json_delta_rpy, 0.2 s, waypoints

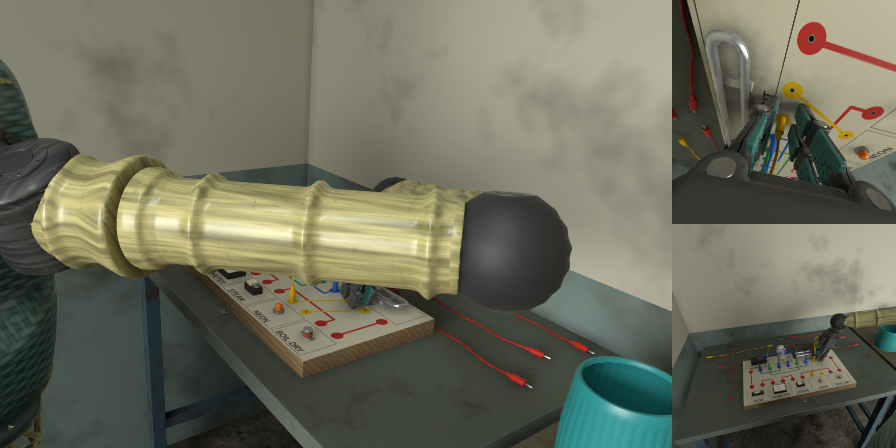R 610 -395 60, 19 34 -92, -87 49 0, 24. Base. Camera -363 -817 566, 85 42 -33, 46 -89 5

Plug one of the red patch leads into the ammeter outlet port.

{"arm": {"position": {"x": -0.9, "y": -2.6, "z": 5.2}, "rotation": {"roll": -0.9, "pitch": 0.5, "yaw": 0.0}}, "base": {"forward": 0.1, "left": 0.0, "turn_left": 0.0}}
